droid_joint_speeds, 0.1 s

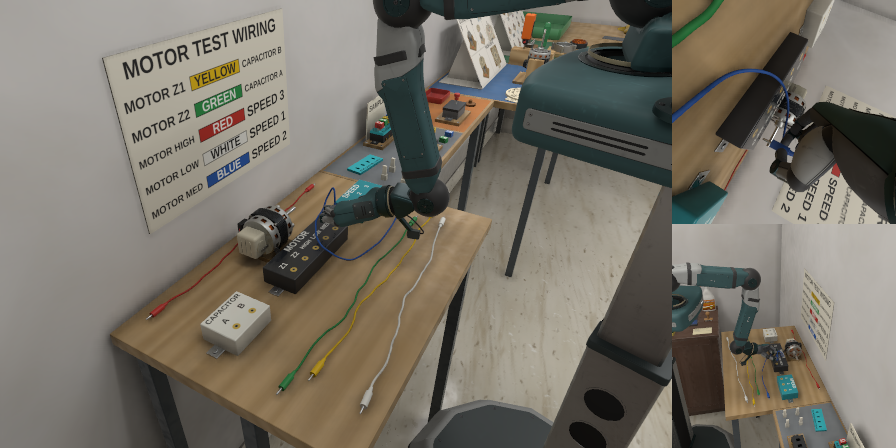R joints -22 90 109 -90 -77, 510 150 924, 88 -28 -38, 29 96 -3, 0, tips 18 35 106, 19 56 108, 6 45 63. Torso joints 925. Camera -113 794 1492, 57 -60 -56, -72 -69 0

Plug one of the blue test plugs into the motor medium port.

[-0.02, 0.10, -0.10, -0.03, 0.06, 1.00, 0.000, 0.000, 0.000, 0.000, 0.000, 0.000, 0.000, 0.000, 0.000, 0.000]
